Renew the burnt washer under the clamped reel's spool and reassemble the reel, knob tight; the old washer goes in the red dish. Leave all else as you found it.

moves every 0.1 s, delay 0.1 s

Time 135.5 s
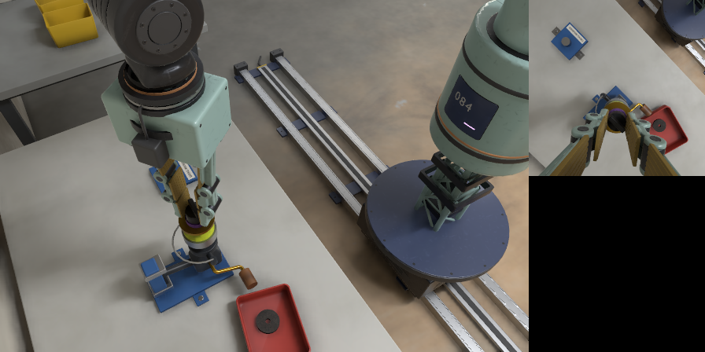C553 R471640343500600500585500448030e548481392

R499500499500543500500
R499500500499543500500
R499500500499543500500
R499500500500543500500
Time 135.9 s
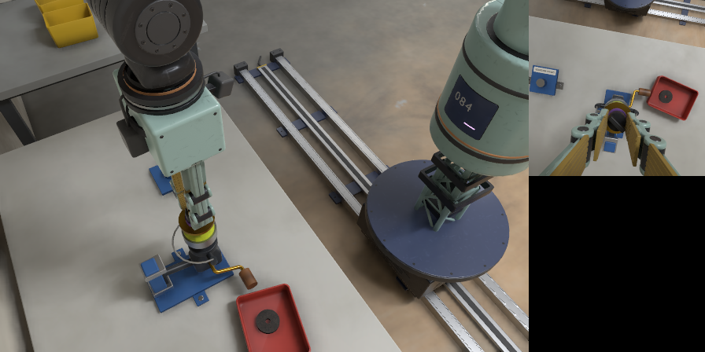C553 R471640343500600500546500411030e548481392

R499500500500543500500
R499500500500543500500
R499500500500543500500
R499500500500543500500
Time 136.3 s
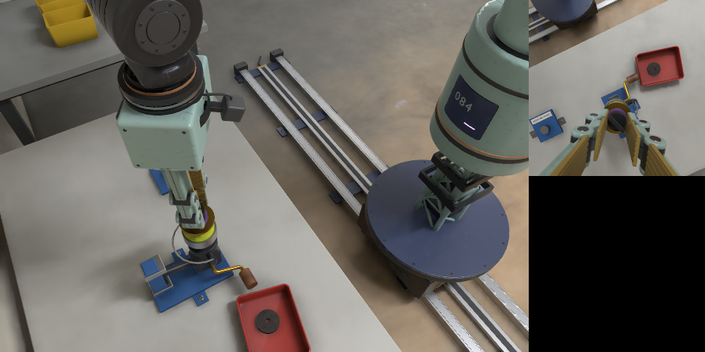C553 R471640342501600500486500401030e548482392

R499500500500543500500
R499500500500543500500
R499500500500543500500
R499500500500543500500
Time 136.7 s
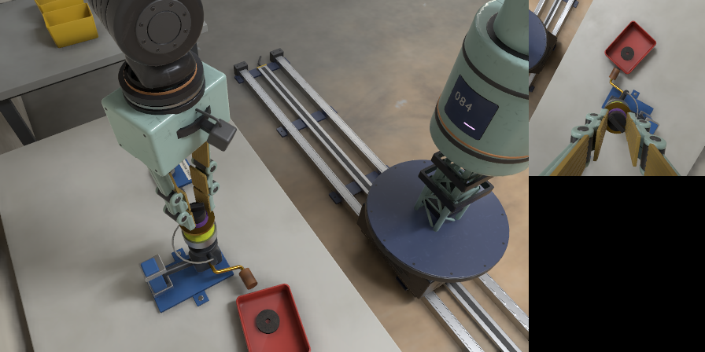C553 R471640342500600500431500428030e548481392

R499500500500543500500
R499500500500543500500
R499500500500543500500
R499500501500543500500
